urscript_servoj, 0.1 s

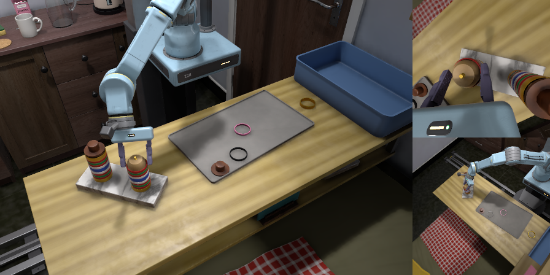R joints 22 55 -37 86 79 40 85, 597 -453 117, 56 -26 -79, -42 -91 0, 57. Torso joints 541. Base. Camera 1245 -585 775, -64 37 -68, 51 86 -2
servoj([0.3841, 0.9559, -0.6371, 1.4951, 1.3720, 0.7041, 1.4918])
rq_move(53)
set_torso([0.541])
set_base([0.000, 0.000, 0.0000])

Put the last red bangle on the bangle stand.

rq_move(10)
